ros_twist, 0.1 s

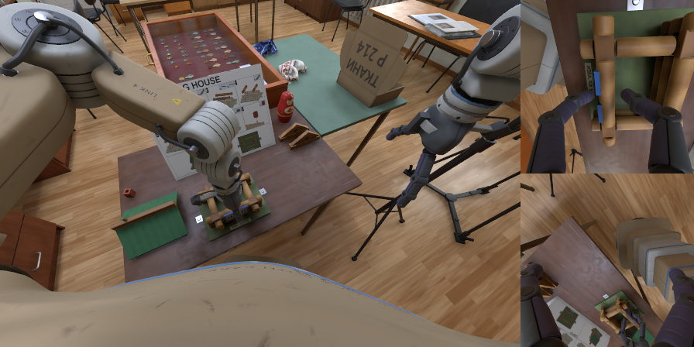R 339 -269 255, 0 1 -100, -99 17 0, 126, tips 0 -90 136, 0 88 138. L 284 100 72, 0 -1 -100, 86 51 0, 36, tips 0 26 146, 0 -26 146. Base. Head 5 57. Camera 90 5 577, 54 5 -84, 9 -100 0

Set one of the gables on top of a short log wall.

right_twist: {linear: {x: 0.000, y: 0.000, z: 0.000}, angular: {x: 0.00, y: 0.00, z: 0.00}}
right_gripper: {position: 0.126}
right_thumb: {thumb_x: 0.000, thumb_y: 0.000, thumb_z: 0.000}
right_index: {index_x: 0.000, index_y: 0.000, index_z: 0.000}
left_twist: {linear: {x: 0.005, y: 0.010, z: 0.089}, angular: {x: 0.00, y: 0.01, z: -0.04}}
left_gripper: {position: 0.036}
left_thumb: {thumb_x: 0.000, thumb_y: 0.000, thumb_z: 0.000}
left_index: {index_x: 0.000, index_y: 0.000, index_z: 0.000}
cmd_vel: {linear: {x: 0.000, y: 0.000}, angular: {z: 0.00}}
head: {pan: 0.00, tilt: 0.00}
